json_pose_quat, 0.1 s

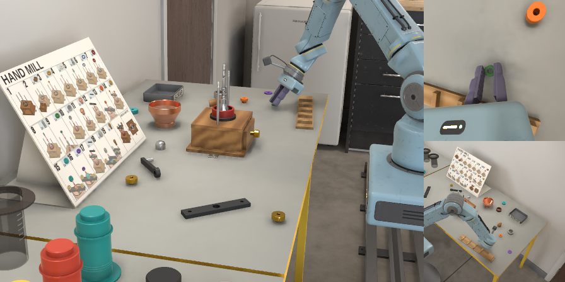R 480 -360 786, 51 30 -81, 51 -86 0, 17. Base. Camera 230 1432 1312, 23 -91 -35, -97 -25 2
{"arm": {"position": [0.480, -0.360, 0.786], "rotation": [0.080, -0.918, -0.250, -0.298], "gripper": 0.017}, "base": [0.000, 0.000, 0.000]}

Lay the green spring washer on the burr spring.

{"arm": {"position": [0.486, -0.335, 0.808], "rotation": [0.082, -0.916, -0.256, -0.297], "gripper": 0.000}}
